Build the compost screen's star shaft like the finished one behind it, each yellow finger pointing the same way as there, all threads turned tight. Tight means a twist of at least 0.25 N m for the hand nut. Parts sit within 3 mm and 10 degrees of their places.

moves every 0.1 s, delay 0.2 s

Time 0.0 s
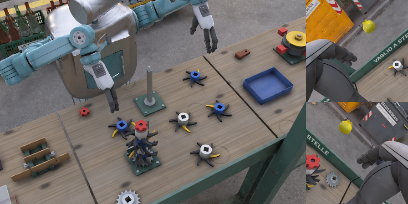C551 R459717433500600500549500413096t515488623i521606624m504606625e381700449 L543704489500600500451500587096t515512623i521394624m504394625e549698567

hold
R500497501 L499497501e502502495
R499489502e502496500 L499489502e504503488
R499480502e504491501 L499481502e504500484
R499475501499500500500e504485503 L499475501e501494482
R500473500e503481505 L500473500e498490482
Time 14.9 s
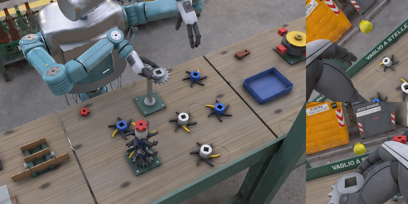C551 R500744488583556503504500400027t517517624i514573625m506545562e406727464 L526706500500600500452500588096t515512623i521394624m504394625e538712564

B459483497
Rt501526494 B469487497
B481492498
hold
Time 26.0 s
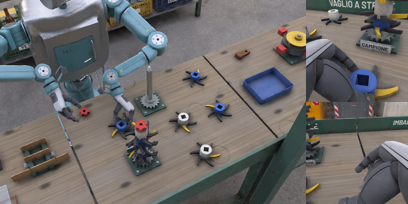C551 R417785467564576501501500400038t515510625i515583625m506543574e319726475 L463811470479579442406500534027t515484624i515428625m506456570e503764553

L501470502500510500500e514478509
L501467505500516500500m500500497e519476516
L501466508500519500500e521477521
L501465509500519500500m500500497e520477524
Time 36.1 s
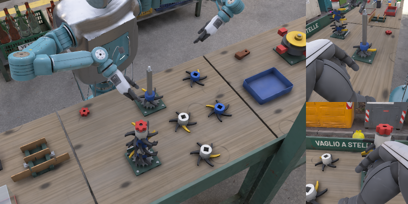C551 R483762475563577514523500403038t515510625i515583625m506543574e385713466 L553762565442579522535500594038t515490624i515417626m506456574e560743638

B516523523
B509513513
hold
hold
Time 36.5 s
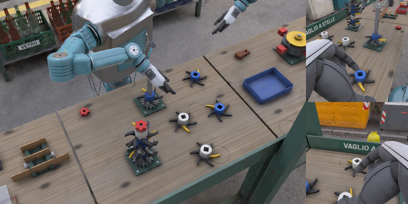C551 R518762486560577522534500406038t515510625i515583625m506543574e417713465 L577762583440579515524500597038t515490624i515417626m506456574e573743654

R492494492500498500500 L495502490500496499500t500502500i500498500 B500500500
R486488484500496500500 L492507480500492499500t500503500i500497500
R478482475500494500500 L488511470500488499500
R472478468500493500500 L484513462500485499500
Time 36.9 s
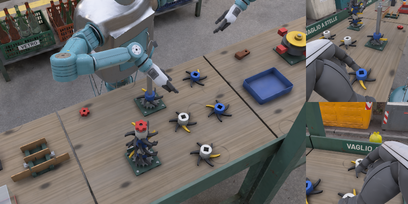C551 R519762486560577522535500406038t515510625i515583625m506543574e416714465 L577762584440579514523500597039t515490624i515417626m506456574e574743655

R469475465500492500500 L482514458499483498500
R469474465500492500500 L482515457499483498500
R469474465500492500500 L482516456500482498500
R469474464500492500500 L482516455500482498500e505500488
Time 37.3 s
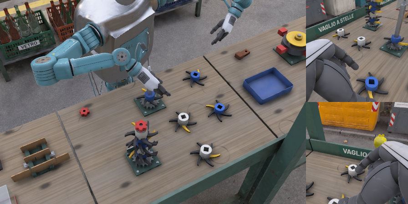C551 R508752473558576529545500410038t515510625i515583625m506543574e397721468 L571768567440580501501500600042t515493624i515414626m506456574e574745655

R469475465499492501500 L482515455500482498500
R471477468499492501500 L482515456500482498500
R477481475500493500500 L481516456500482498500
R484487482500495500500 L481515455500482497500
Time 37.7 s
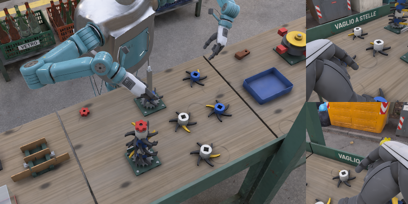C551 R494741458554576535554500416038t515510625i515583625m506543574e386729471 L564774547444582486475499597043t515493624i515414626m506456574e577746649

R492493490 L481515455500482497500
L481515455500482498500
R500500500 L481515455501482498500
L482515454501482498500
